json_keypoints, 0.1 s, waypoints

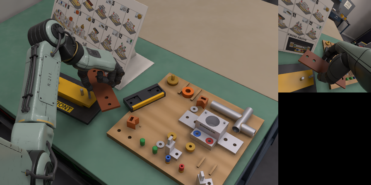R 633 101 114, 1 2 -100, 68 -73 -1, 50, tips 19 22 149, 30 90 150, 8 90 149, -13 52 68. Base. Camera 15 -265 819, 64 25 -73, 36 -93 -1
{"arm": {"points": [631.3, 99.0, 234.0, 608.8, 126.9, 114.3, 656.2, 76.0, 113.7], "thumb": [19.5, 21.5, 148.5], "index": [30.3, 90.4, 149.7], "middle": [8.0, 90.2, 149.3], "ring": [-13.4, 51.5, 67.5]}, "base": [0.0, 0.0, 0.000]}

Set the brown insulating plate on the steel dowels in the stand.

{"arm": {"points": [633.3, 175.3, 234.5, 610.6, 193.6, 114.9, 661.4, 172.5, 114.7], "thumb": [22.6, 58.4, 138.4], "index": [28.7, 71.5, 145.7], "middle": [7.4, 72.5, 144.2], "ring": [-13.3, 50.7, 68.1]}, "base": [0.0, 0.0, 0.001]}
